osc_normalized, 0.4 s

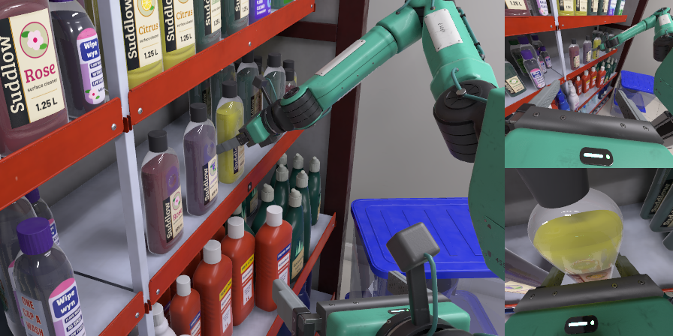R 357 -710 1159, 61 -59 -53, -69 -72 0, 87. L 512 64 1364, -10 -95 -29, -99 14 -10, 110. Camera 745 417 1713, -33 -82 -47, -93 37 0

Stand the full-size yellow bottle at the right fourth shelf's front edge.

[0.001, 0.000, -0.006, 0.005, 0.003, 0.000, -1.00, 0.000, 0.000, 0.000, 0.000, 0.000, 0.000, -1.00]
